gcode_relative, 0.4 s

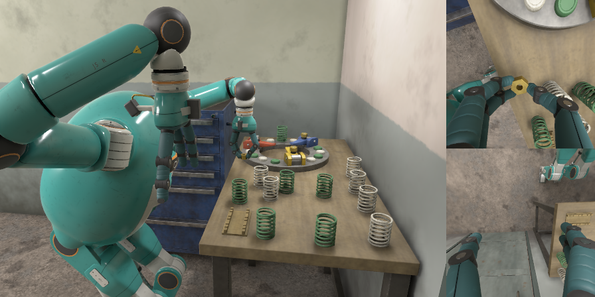R 328 -418 1069, 0 1 -100, 0 100 1, 126, tips 0 -75 146, 12 74 147, -12 74 147. L 374 203 894, -1 -1 -100, 95 -32 0, 16, tips 0 17 144, 12 -18 146, -12 -14 145. Base. Camera 503 -920 1287, -17 93 -31, 98 17 -2

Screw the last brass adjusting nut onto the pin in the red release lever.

T2 G91 G1 X9.8 Y107.1 Z12.2 A0.5 B0.5 C41.9 S1.0
T2 M100 (index) 0.0 0.1 0.0
